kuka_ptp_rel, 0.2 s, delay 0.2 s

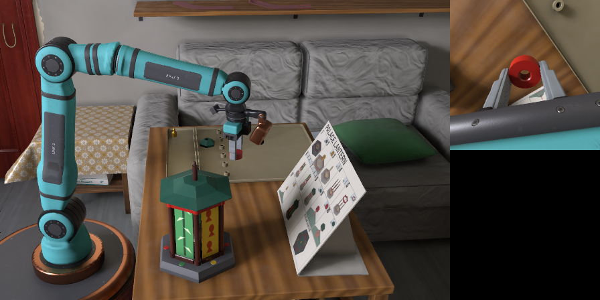R joints -7 3 100 1 77 17, 678 79 152, 0 1 -100, 18 98 1, 42. Base. Camera 944 -1379 931, -18 87 -46, 98 21 0

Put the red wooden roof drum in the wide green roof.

PTP_REL {A1 4.01, A2 -0.69, A3 -1.77, A4 0.00, A5 2.47, A6 -4.01}
GRIP(32.4)
